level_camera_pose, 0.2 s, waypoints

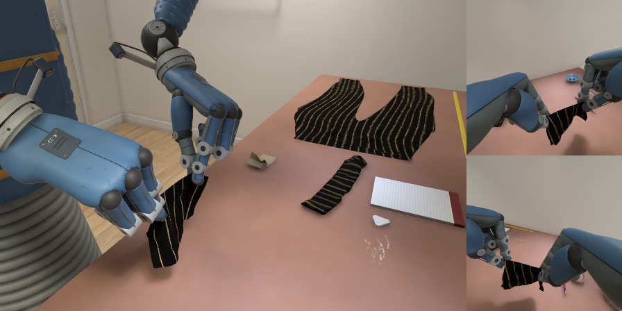R -136 341 456, 31 90 30, 87 -14 -47, 0, tips 25 60 199, 31 82 200, 11 72 101, -18 69 90. L -67 342 583, -7 92 -39, -87 14 47, 0, tips 19 -59 199, 33 -77 199, 11 -72 101, -18 -69 90. Camera 521, 0 46 89, 100 0 0
R466585364531590530587486453000t500500500i500500500m500500500r500500500 L483585396493592461413514547000t500500500i500500500m500500500r500500500

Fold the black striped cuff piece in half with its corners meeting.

Rt503516496i501490497m500499501r499499500 Lt509480494i501509496
